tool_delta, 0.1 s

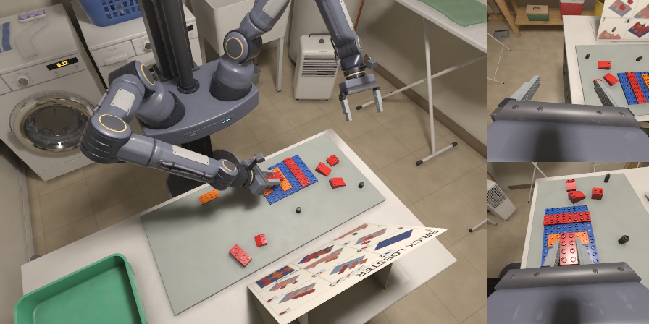R 78 845 546, 69 63 36, 46 -1 -89, 30. L 394 745 739, 25 64 -72, -94 0 -33, 110. Base. Camera 1748, -2 81 59, 100 2 0

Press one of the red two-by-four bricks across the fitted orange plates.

R498501501500500500470 L500500500 B500500500
